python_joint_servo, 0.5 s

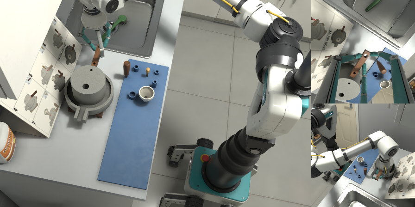R joints 96 34 -81 92 92 -101 -125, 650 -148 921, -5 0 -100, -100 -7 5, 32, tips 0 -11 201, 23 17 200, -22 17 200. Torso joints 267. Base. Camera 369 587 1932, 2 -49 -87, -97 -23 11
arm.servo_j([1.680, 0.589, -1.408, 1.606, 1.608, -1.762, -2.188])
arm.gripper.move(0.032)
arm.move_thumb(0.000, -0.011, 0.201)
arm.move_index(0.023, 0.017, 0.200)
arm.move_middle(-0.022, 0.017, 0.200)
torso.move(0.267)
base.move(0.000, 0.000, 0.000)

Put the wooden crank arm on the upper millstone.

arm.servo_j([1.679, 0.564, -1.406, 1.603, 1.608, -1.763, -2.167])
arm.gripper.move(0.018)
arm.move_thumb(0.000, 0.000, 0.198)
arm.move_index(0.021, 0.010, 0.199)
arm.move_middle(-0.021, 0.009, 0.199)
